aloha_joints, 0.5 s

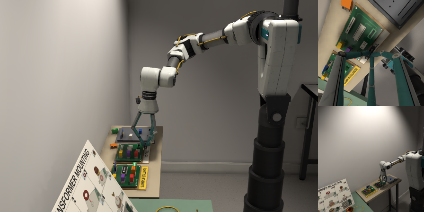R joints 69 37 -95 114 63 -79 -107, 500 -70 852, 6 4 -100, -99 -12 -7, 3, tips 0 -10 196, 2 6 195, -4 6 195. Torso joints 441. Base. Camera 401 1415 1537, 3 -94 -33, -100 -3 0
[1.196, 0.642, -1.656, 1.995, 1.100, -1.371, -1.860, 0.02, 0.000, -0.010, 0.196, 0.002, 0.006, 0.195, -0.004, 0.006, 0.195, 0.441, 0.000, 0.000, 0.000]

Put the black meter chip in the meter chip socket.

[1.198, 0.645, -1.622, 1.802, 1.151, -1.265, -1.929, 0.28, 0.000, 0.022, 0.180, -0.032, -0.018, 0.172, 0.031, -0.018, 0.172, 0.441, 0.000, 0.000, 0.000]
